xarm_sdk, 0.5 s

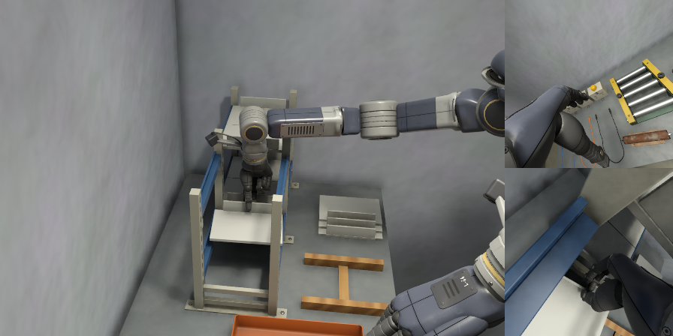R 595 -387 986, 3 43 -90, -12 -90 -42, 1, tips 15 40 124, 23 56 124, 6 57 123, -10 43 56, -22 42 50. L 435 401 1309, 0 0 -100, -100 0 0, 96, tips 15 12 123, 21 -106 124, 4 -106 125, -13 -107 122, -28 -104 102. Base. Camera 636 831 1812, -3 -86 -51, -100 3 1
right.set_servo_cartesian([595.1, -387.3, 986.1, -154.8, 1.6, -7.0])
right.set_gripper_position(11)
right.move_thumb(15.5, 40.2, 123.7)
right.move_index(23.5, 55.6, 124.0)
right.move_middle(6.4, 57.3, 123.3)
right.move_ring(-10.0, 43.0, 56.2)
right.move_little(-21.8, 41.8, 50.5)
left.set_servo_cartesian([434.6, 401.0, 1308.9, 179.9, 0.0, -90.0])
left.set_gripper_position(850)
left.move_thumb(15.1, 12.0, 123.1)
left.move_index(21.1, -105.7, 124.2)
left.move_middle(4.0, -106.2, 125.3)
left.move_ring(-12.5, -106.9, 121.5)
left.move_little(-28.1, -104.4, 102.2)
base.move(0.0, 0.0, 0.0)

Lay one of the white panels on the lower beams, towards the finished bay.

right.set_servo_cartesian([593.9, -383.8, 985.0, -151.1, 6.5, -10.8])
right.set_gripper_position(0)
right.move_thumb(17.9, 53.2, 118.7)
right.move_index(21.8, 47.6, 120.6)
right.move_middle(6.3, 53.6, 122.5)
right.move_ring(-10.1, 42.8, 56.0)
right.move_little(-21.3, 41.4, 51.3)
left.set_servo_cartesian([434.4, 401.8, 1308.7, 179.9, -0.1, -90.0])
